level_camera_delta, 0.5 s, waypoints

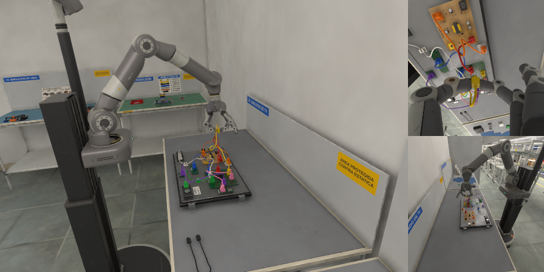R 53 490 1320, 6 99 -15, 99 -9 -14, 9, tips 0 -19 157, 30 95 176, 0 14 160, -30 96 176. Base. Camera 739, -2 36 93, 100 6 0

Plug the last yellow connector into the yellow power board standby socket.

R410519522501463499491t500522486i500500500m500466475r500500500 B500500500
